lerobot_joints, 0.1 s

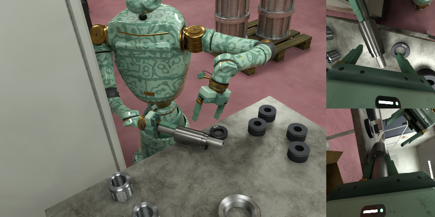R joints 40 -9 -44 79 92 -41 39, 492 234 39, 19 98 -1, 0 1 100, 32. L joints 88 80 -65 113 129 -98 107, 466 358 111, 25 -28 -93, -64 67 -38, 96. Torso joints 283. Camera 1300 509 838, -73 -28 -62, -28 95 -10
{"right_j1.pos": 39.7, "right_j2.pos": -8.9, "right_j3.pos": -44.0, "right_j4.pos": 78.7, "right_j5.pos": 91.7, "right_j6.pos": -41.3, "right_j7.pos": 39.2, "right_grip.pos": 29, "left_j1.pos": 87.9, "left_j2.pos": 80.0, "left_j3.pos": -64.9, "left_j4.pos": 113.4, "left_j5.pos": 128.8, "left_j6.pos": -98.1, "left_j7.pos": 107.2, "left_grip.pos": 88, "t1.pos": 283.1}

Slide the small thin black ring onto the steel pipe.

{"right_j1.pos": 39.0, "right_j2.pos": -9.2, "right_j3.pos": -43.3, "right_j4.pos": 78.8, "right_j5.pos": 93.7, "right_j6.pos": -41.1, "right_j7.pos": 36.4, "right_grip.pos": 0, "left_j1.pos": 86.4, "left_j2.pos": 84.1, "left_j3.pos": -63.7, "left_j4.pos": 118.0, "left_j5.pos": 124.6, "left_j6.pos": -93.6, "left_j7.pos": 98.4, "left_grip.pos": 88, "t1.pos": 283.5}
